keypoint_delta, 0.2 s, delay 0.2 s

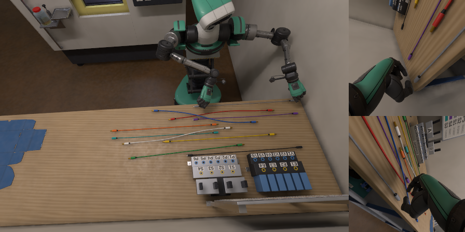R 120 958 566, -55 84 -4, 10 1 -100, 5, tips 17 32 107, 18 62 108, 6 44 74, -10 40 66, -21 39 60. L 750 956 597, 55 83 3, -7 1 100, 5, tips 17 -32 107, 18 -61 108, 6 -43 74, -10 -40 66, -21 -39 60. Base. Camera 1003, -4 89 45, 100 5 0

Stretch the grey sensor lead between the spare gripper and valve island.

R528521501469475506468474497t500500499i500500500m500500500r500500499l500500500 L468520497531474500531474500t500499500i500500500m500500500l500500500 B500500500
